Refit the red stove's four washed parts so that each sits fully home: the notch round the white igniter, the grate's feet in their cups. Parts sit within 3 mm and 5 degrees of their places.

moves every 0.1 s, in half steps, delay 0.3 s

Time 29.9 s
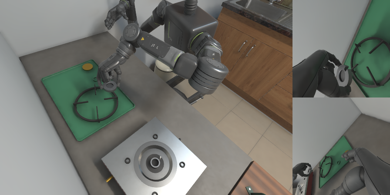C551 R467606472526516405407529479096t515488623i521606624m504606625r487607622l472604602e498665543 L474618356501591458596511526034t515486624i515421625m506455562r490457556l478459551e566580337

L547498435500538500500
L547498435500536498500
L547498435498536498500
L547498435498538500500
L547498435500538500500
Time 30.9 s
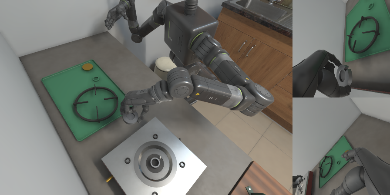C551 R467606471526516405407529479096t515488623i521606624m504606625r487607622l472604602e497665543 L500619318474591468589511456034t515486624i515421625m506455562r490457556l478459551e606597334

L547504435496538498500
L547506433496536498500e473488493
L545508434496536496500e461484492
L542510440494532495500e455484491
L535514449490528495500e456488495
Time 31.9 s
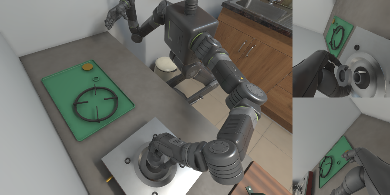C551 R467606471526517405407529479096t515488623i521606624m504606625r487607622l472604602e498665543 L520625288465591481552502415034t515486624i515421625m506455562r490457556l478459551e595594332

hold
L502496502498500500500
hold
L500502504
L499512506500502502500
L499518508500502504500
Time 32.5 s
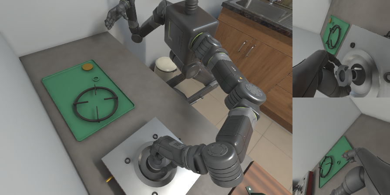C551 R467606471526516405407529479096t515488623i521606624m504606625r487607622l472604602e498665543 L521626287466592479552500415034t515486624i515420625m506455562r490457556l478459551e595594332

L499518506
L500516502
L502514502
L502512502t500491499i500509499
L502510502t500499500i500500501
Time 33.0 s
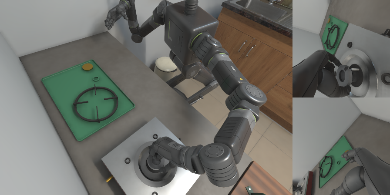C551 R467606471526516405407529479096t515488623i521606624m504606625r487607622l472604602e498665543 L520630288464591479551500414034t515486624i515421625m506455562r490457556l478459551e596596332

L502508502t500501500i500499500
Lt500502500i500499500
Lt500502500i500499500
Lt500503500i500498500
Lt500507500i500492500m500501504r500501504l500500502
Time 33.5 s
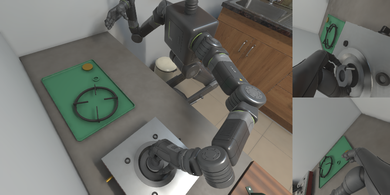C551 R467606471526516405407529479096t515488623i521606624m504606625r487607622l472604602e498665543 L521634288464591479551500414038t515489624i515418626m506455562r490457556l478459551e597596332

Lt500508500i500491500m500502507l500501503
Lm500501508r500502507l501502506
Lm500500507r500500504
Lm500500505r500499503l500500503
Lr500500502l500500502
L500496504
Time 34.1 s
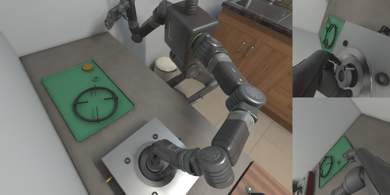C551 R467606471526516405407529479096t515488623i521606624m504606625r487607622l472604602e498665543 L521634288464591479551500414049t515497624i515409626m506457570r490459562l478460556e597596332

L497496506m500500501l501501502
Lr500501501
hold
Lr500501501
hold
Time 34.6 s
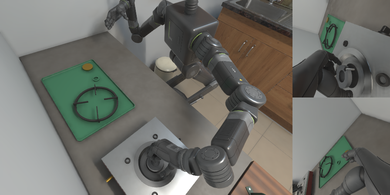C551 R467606471526516405407529479096t515488623i521606624m504606625r487607622l472604602e498665543 L520634288464591479551500414050t515498624i515409626m506457574r490459564l479461559e597596332

L502494504r500500501
L502482504
L500466504
L492448515502502500500
L481438532506506503500
L464444557508508505500
L450462577506510503500e498490500
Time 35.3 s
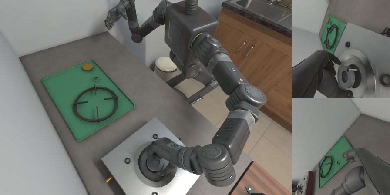C551 R467606471526516405407529479096t515488623i521606624m504606625r487607622l472604602e498665543 L520629289464591479551500414050t515498624i515409626m506457574r490460566l479461559e596595332

L442474588504510502500e498490500
L440480592504510502500
L440484592504508502500
L440488590504508502500
L440490592502508502500
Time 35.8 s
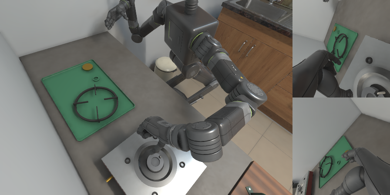C551 R467606471526516405407529479096t515488623i521606624m504606625r487607622l472604602e498665543 L508619307460591487544506410050t515498624i515409626m506457574r490460566l479461559e594593332

L440492592502508500500e470484499
L440492590502508500500
L440492592502508502500
L442496592502508502500
L442496590500508500500
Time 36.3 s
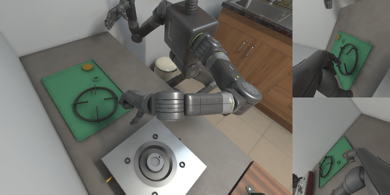C551 R467606471526516405407529479096t515488623i521606624m504606625r487607622l472604602e497665543 L489616334459591492536508407050t515498624i515409626m506457574r490460566l479461559e586590332

L440498592500508500500e441482510
L440498590500508502500e442482512
L442498590502508502500e438482516
L442502590502506500500
L440500592500506500500
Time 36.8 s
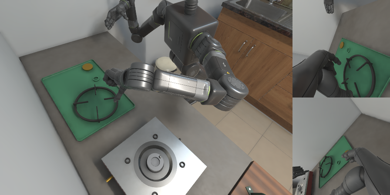C551 R467605471526516405407529479096t515488623i521606624m504606625r487607622l472604602e498664543 L474616356458591495530509405050t515498624i515409626m506457574r490460566l479461559e572586334

L440504592500508500500
L440504590500508502500e424490534
L442508588498506502500e430486539
L442510588498506500500e427492545
L442512588500506500500e424498550
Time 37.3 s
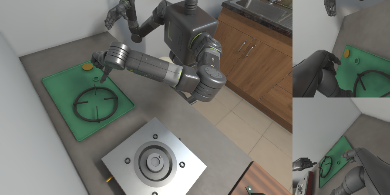C551 R466606471526516405407529479096t515488623i521606624m504606625r487607622l472604602e497665543 L457617380458591499523509403050t515498624i515409626m506457574r490460566l479461559e552584341

L442522588498506500500e426506555
L442522588496506502500e425504563
L445534585496504502500e431512563
L447540579496504502500e437514566
L459552566494502499500
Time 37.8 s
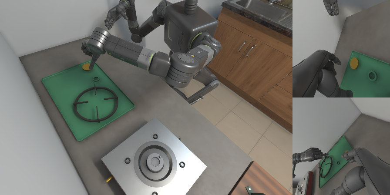C551 R466606472526516405407529479096t515488623i521606624m504606625r487607622l472604602e497665543 L439623407459591499517507402050t515498624i515409626m506457574r490460566l479461559e531583355

L471556549492500499500
L483550526492498499500
L495536510494498501500
L502516502
L504504500
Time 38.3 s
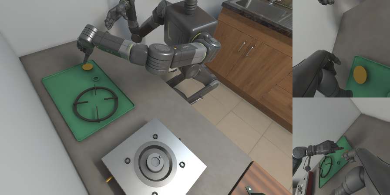C551 R466606472526516405407529479096t515488623i521606624m504606625r487607622l472604602e497665543 L428635422460592495516501401050t515498624i515409626m506457574r490460566l479461559e518588369

L502498498
hold
L502500498t500497500i500501500
L504510496i500503500
L507524495502500500500t500497500
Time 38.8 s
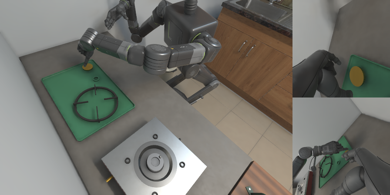C551 R466606472526516405407529479096t515488623i521606624m504606625r487607622l472604602e497665543 L428639423460591492516499401050t515498624i515409626m506457574r490460566l479461559e518588370

L507536495t500496500e498518496
L504542496t500491500i500506500m500500498r500500498l500499498e496520500
L504538500t500496500i500503500m500499500r500501500l500499500e496520502
L504528500t500496500i500503500m500500501r500500501l500500501
L502512500t500497500i500503500m500500501r500500501
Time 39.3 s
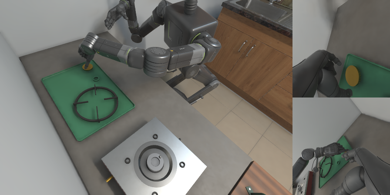C551 R466606472526516405407529479096t515488623i521606624m504606625r487607622l472604602e497665543 L428645422460591493517500401044t515493624i515411626m506457574r490460566l479461559e518592369

L502504498
Lt500497500i500504500
Lt500499500i500501500
Lt501493500i501507500m500500498r500500498l500500498
Lt501486499i501514499m500500497r500500497l501500497
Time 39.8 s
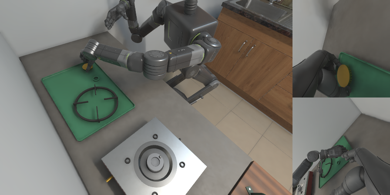C551 R466606472526516405407529479096t515488623i521606624m504606625r487607622l472604602e498665543 L428651422460591493516500401036t515487624i515417626m506456574r490460566l479461560e518594369

Lt501483498i501517498m500500497r500500497
Lt501482497i501518497m500500497r500500497l501499497
Lt501482497m500500497r500500497
Lm500500497r500500497l500500498
L504498498m500500497r500500497l500500498
L504498496
Lm500500497r500499497l500499498
hold
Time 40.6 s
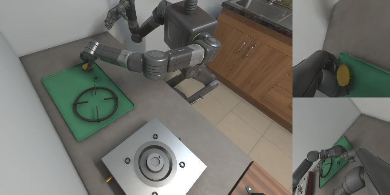C551 R466606472526516405407529479096t515488623i521606624m504606625r487607622l472604602e498665543 L428651422460591493516500401033t515485624i515419625m506456568r490460561l479460555e518594368

Lm500500497l500499498
hold
L502490498m500499498r500499499
L502474498
L504452496502500500500
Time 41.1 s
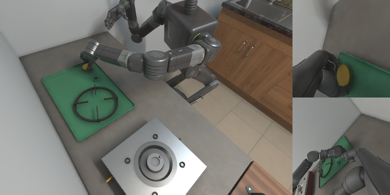C551 R466606472526516405407529479096t515488623i521606624m504606625r487607622l472604602e498665543 L428651422460591493516500401033t515485624i515418625m506456564r490459557l478459552e518595368

L511428489506500501500i502518498r499499499l500499499
L521416474508498501500e525464472
L533416453510494501500e541460456
L545426434508490503500e556468442
L554440423506486503500e569476435
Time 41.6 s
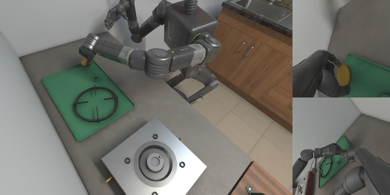C551 R466606472526516405407529479096t515488623i521606624m504606625r487607622l472604602e497665543 L430637419459591496517503402033t515485624i515418625m506455563r490458556l478458551e521589365

L559454418506484501500e575478437
L561466414504482500500e578482442
L562472412504482500500e580490446
L561476414502482500500e583492452
L564482412502482500500e581496458
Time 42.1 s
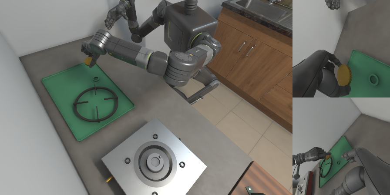C551 R466606472526516405407529479096t515488623i521606624m504606625r487607622l472604602e498665543 L444623398458591496530509405033t515485624i515418625m506455563r490458556l478458551e541581348

L564484412502482500500
L564490410500480498500
L562488412500480500500
L562492412500480500500e579510480
L562494412500480500500e578512484
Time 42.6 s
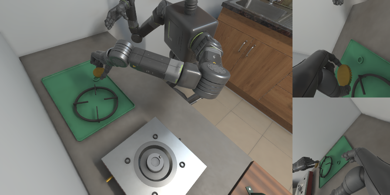C551 R467606471526516405407529479096t515488623i521606624m504606625r487607622l472604602e498665543 L463618372459591489548511413033t515485624i515418625m506455563r490458556l478458551e564582337

L564494412500480500500e576518488
L564498412500480498500e571520491
L561498414500480498500e569522495
L561496414500480500500e562518501
L561498414498480500500
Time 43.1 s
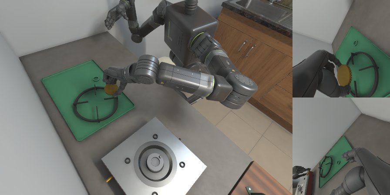C551 R467606471526516405407529479096t515488623i521606624m504606625r487607622l472604602e498665543 L480618347462591483563512424033t515485624i515418625m506455563r490458556l478458551e586586333

L561498414498480498500
L562498412498478498500
L562500412498478498500
L561502414498480498500
L561502414498478498500
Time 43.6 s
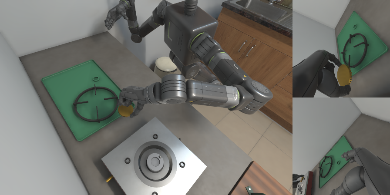C551 R467606471526517405407529479096t515488623i521606624m504606625r487607622l472604602e497665543 L497618322466591475577511437033t515485624i515418625m506455563r490458556l478458551e602593333

L561504416498478496500
L559506416496478496500
L557510417495478493500
L550514427495478491500
L538516446495482489500
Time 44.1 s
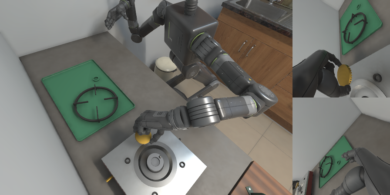C551 R467606471526516405407529479096t515488623i521606624m504606625r487607622l472604602e497665543 L514621298475591467589508454033t515485624i515418625m506455563r490458556l478458551e610598335

L521514470495488491500
L509510487497492494500
L504504496498496496500
hold
hold
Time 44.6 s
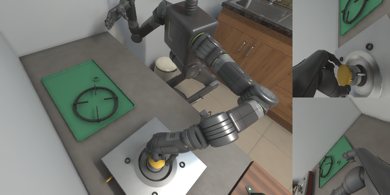C551 R467606471526516405407529479096t515488623i521606624m504606625r487607622l472604602e497665543 L521625287486592462594500465033t515485624i515418625m506455563r490458556l478458551e612599335

hold
hold
L499496506
L497496508
hold
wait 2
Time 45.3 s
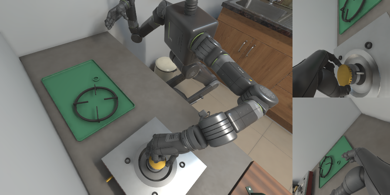C551 R467606471526516405407529479096t515488623i521606624m504606625r487607622l472604602e497665543 L521626287487592462594499466033t515485624i515418625m506455563r490458556l478458551e612599335

L500504504
L500512504
L500516502500500502500
L500514502t501487498i501514498r500499500
L502512502t500495500i500505500
L500508502t500501500i500499500r500501500
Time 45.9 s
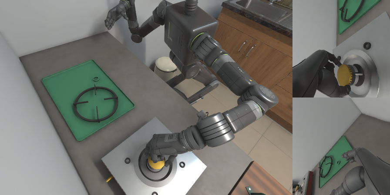C551 R467606471526516405407529479096t515488623i521606624m504606625r487607622l472604602e497665543 L521629288486592462594500466033t515485624i515418625m506455563r490458556l478458551e612599335

Lt500501500r500501500
Lt500501500i500498500
L502498502t500502500i500498500
Lt500507500i500494500m500500502r500500501l500501501
Lt500510500i500491500m500501506r500502503
Li500494500r500501506l501502505
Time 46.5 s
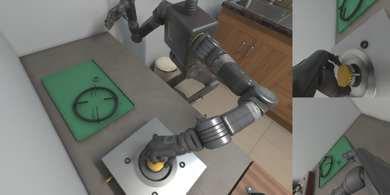C551 R467606471526516405407529479096t515488623i521606624m504606625r487607622l472604602e497665543 L521631288486591462594500465037t515488624i515416626m506455563r490458556l478458551e613600336

Li500498500m500500506r500501504l501501503
Lm500500506r500500503l501501506
L500494504r500500502
L500482504r500500502l500501504
L500466504t500503500i500497500r500500502l500500502
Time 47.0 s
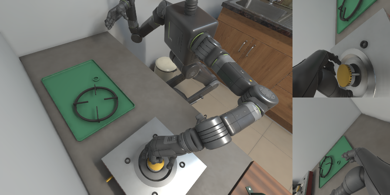C551 R467606471526516405407529479096t515488623i521606624m504606625r487607622l472604602e497665543 L521631288486591462594500465050t515498624i515408626m506456572r490460562l479460557e613600336

L495450512504502504500r500500502
L483442526511502511500r500500502l501500501
L467448551521496510500r500500502
L452462571527490507500e482484496
L441476580528486505500e482482496
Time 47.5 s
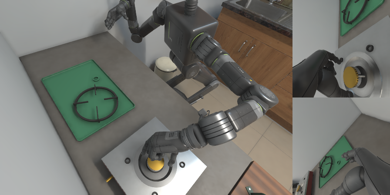C551 R467606471526516405407529479096t515488623i521606624m504606625r487607622l472604602e497665543 L519622290482592466593505465055t515501624i515406626m506456574r490460565l478461559e611598335

L441484584528484505500e480484496
Re494502501 L441490584528484503500e478486496
L441494584528482503500e476486496
L441494582528482503500e474486495
L443496584528482503500e472484497
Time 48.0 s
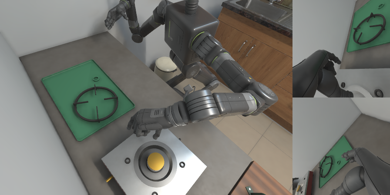C551 R467606471526516405407529479096t515488623i521606624m504606625r487607622l472604602e498665543 L502616314480598490597518482055t515501624i515406626m506456574r490460566l479461560e606594334

L443502584528482505500e472484497
L443506584528482505500
L445510583527482507500
L445518581525480507500
L447530579525482507500
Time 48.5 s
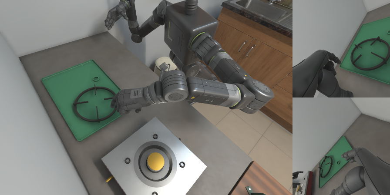C551 R467606471526516405407529479096t515488623i521606624m504606625r487607622l472604602e497665543 L488617335478597509597522501055t515501624i515406626m506456574r490460566l479461560e598590333

L452542573523484506500
L464554557517486506500e470498499
L476556540514490505500e476502499
L488546521
L497534508
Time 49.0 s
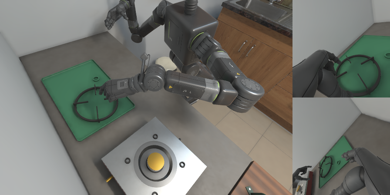C551 R466606471526516405407529479096t515488623i521606624m504606625r487607622l472604602e498665543 L473628356469591526594526523055t515501624i515406626m506456574r490460566l479461560e588589332

L500516502500498502500
hold
hold
hold
hold
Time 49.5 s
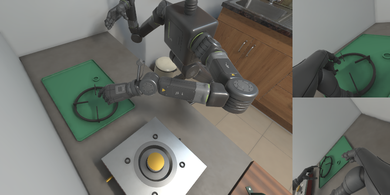C551 R467606471526516405407529479096t515488623i521606624m504606625r487607622l472604602e497665543 L472635357467590527593526525055t515501624i515406626m506456574r490460566l479461560e586590332

hold
L504498500
hold
L502498500
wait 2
L502508502500500498500
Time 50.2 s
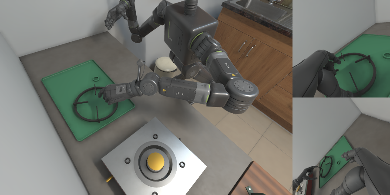C551 R467606471526516405407529479096t515488623i521606624m504606625r487607622l472604602e497665543 L472635357467590527593526525055t515501624i515406626m506456574r490460566l479461560e587590332

L501518506
L499530514
L498534520
L500534520
L500528516
L501522512
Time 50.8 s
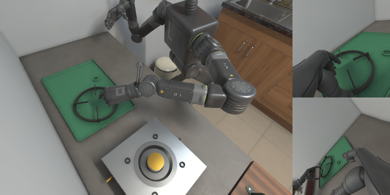C551 R466606471526516405407529479096t515488623i521606624m504606625r487607622l472604602e497665543 L471641359468591528593525525055t515501624i515406626m506456574r490460566l479461560e585592332

L501516510502498500500
L499506506
L500500502500500500500
hold
hold
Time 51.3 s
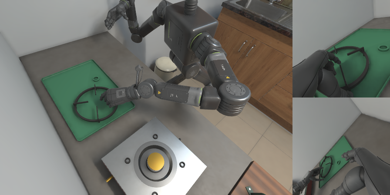C551 R467606471526516405407529479096t515488623i521606624m504606625r487607622l472604602e497665543 L471647362468590528593525526055t515501624i515406626m506456574r490460566l479461560e583594332

Lt500498500i500502500
Lt500495500i500504500
Li500504500
Lt500496500i500504500
Lt500496500i500504500
Lt500496500i500504500
Lt500496500i500504500
Lt500496500i500504500
Lt500494500i500506500l500500499
Lt501482499i501518499m500500498r500500497l500500498
